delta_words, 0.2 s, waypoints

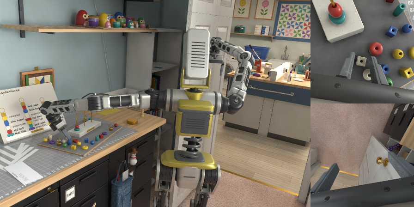R 408 325 1891, 0 100 0, -100 0 1, 110. L -459 676 1504, 42 86 29, 57 0 -82, 33. Base. Camera 719, 2 29 96, 100 -7 0

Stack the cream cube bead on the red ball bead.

R right 0 L down 13 tipaway 0 B500500500
